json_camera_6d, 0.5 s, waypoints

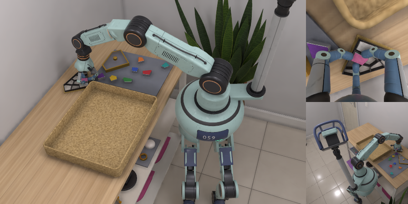R -352 -111 1864, -6 72 69, -99 5 -14, 25, tips 0 -18 130, 20 8 132, -20 8 132. Base. Camera 1241, -4 -71 -71
{"arm": {"position": [-0.352, -0.111, 1.864], "rotation": [0.134, 0.691, -0.711, -0.989, 0.048, -0.140], "gripper": 0.025, "thumb": [0.000, -0.018, 0.130], "index": [0.020, 0.008, 0.132], "middle": [-0.020, 0.008, 0.132]}, "base": [0.000, 0.000, 0.000]}

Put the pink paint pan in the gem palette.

{"arm": {"position": [-0.352, -0.111, 1.864], "rotation": [0.136, 0.690, -0.711, -0.989, 0.050, -0.140], "gripper": 0.032, "thumb": [0.000, -0.022, 0.130], "index": [0.023, 0.010, 0.132], "middle": [-0.022, 0.010, 0.132]}, "base": [0.000, 0.000, 0.000]}
